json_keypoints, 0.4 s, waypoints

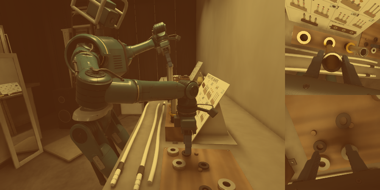R 443 -314 64, 0 1 -100, 1 -100 -1, 54. L 389 57 332, 25 -19 -95, 0 -98 20, 38. Base. Camera 394 -874 388, -18 96 -23, 98 16 -7
{"right": {"points": [443.0, -315.5, 183.7, 443.1, -277.1, 64.1, 443.9, -351.3, 63.3]}, "left": {"points": [358.7, 80.0, 445.6, 389.1, 28.9, 337.4, 389.2, 85.4, 326.1]}, "base": [0.0, 0.0, 0.000]}

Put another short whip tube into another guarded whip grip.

{"right": {"points": [442.6, -314.8, 183.9, 442.8, -276.3, 64.4, 443.5, -350.5, 63.5]}, "left": {"points": [379.6, 78.7, 433.4, 410.1, 32.2, 324.4, 410.2, 79.2, 314.9]}, "base": [0.1, 0.0, 0.000]}
